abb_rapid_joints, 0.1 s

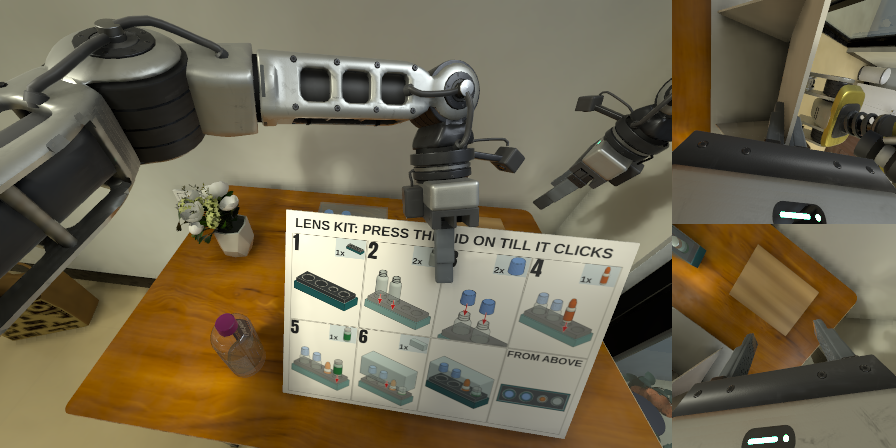R joints 83 59 -79 71 -84 77 -35, 555 -384 187, 25 24 -94, 71 -71 0, 80. L joints 98 -5 -99 71 -47 84 -21, 334 -121 217, -50 -14 -85, -87 7 50, 3. Torso joints 381. Base. Camera 122 5 507, 71 4 -70, 6 -100 0
T_ROB_R: MoveAbsJ [83.0,59.4,-79.2,70.8,-83.7,76.6,-35.1], vmax, fine, tool0;
T_ROB_R: g_MoveTo 79.7;
T_ROB_L: MoveAbsJ [98.4,-4.6,-99.2,71.2,-47.3,84.4,-20.9], vmax, fine, tool0;
T_ROB_L: g_MoveTo 2.9;
Set_torso [381.2];
Set_base [0.0,0.0,0.0];

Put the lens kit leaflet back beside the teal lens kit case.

T_ROB_L: MoveAbsJ [98.1,-4.6,-99.5,71.0,-47.5,84.3,-21.1], vmax, fine, tool0;
T_ROB_L: g_MoveTo 0.0;
